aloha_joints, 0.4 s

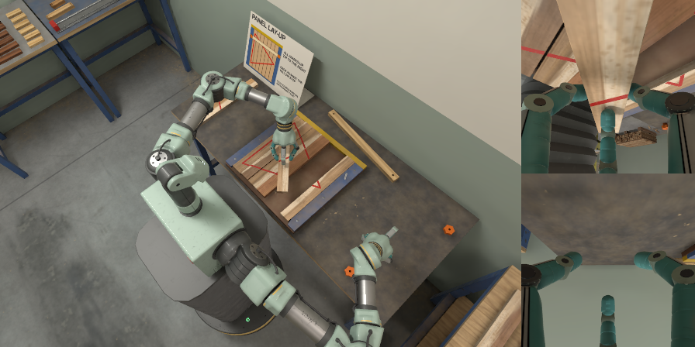R joints 36 85 -48 127 63 -63 11, 481 -420 987, 68 0 -74, 37 86 34, 67, tips 0 -42 147, 36 21 147, -36 21 147. L joints 92 30 -99 95 141 -89 -110, 449 72 980, -30 -28 -91, 93 -31 -21, 36, tips 0 30 146, 25 -17 146, -15 -9 144. Torso joints 408. Base. Camera -12 -449 2163, 26 40 -88, 75 -66 -8
[1.600, 0.530, -1.729, 1.664, 2.455, -1.557, -1.920, 0.25, 0.000, 0.030, 0.146, 0.025, -0.017, 0.146, -0.015, -0.009, 0.144, 0.637, 1.479, -0.836, 2.214, 1.103, -1.094, 0.191, 0.47, 0.000, -0.042, 0.147, 0.036, 0.021, 0.147, -0.036, 0.021, 0.147, 0.408, 0.000, 0.000, 0.000]

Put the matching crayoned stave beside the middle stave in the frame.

[1.582, 0.331, -1.715, 1.518, 2.582, -1.839, -2.264, 0.15, 0.001, 0.008, 0.137, 0.007, 0.009, 0.132, -0.015, -0.010, 0.145, 0.638, 1.480, -0.835, 2.216, 1.106, -1.095, 0.191, 0.48, 0.000, -0.043, 0.147, 0.037, 0.021, 0.147, -0.036, 0.021, 0.147, 0.407, 0.000, 0.000, 0.000]
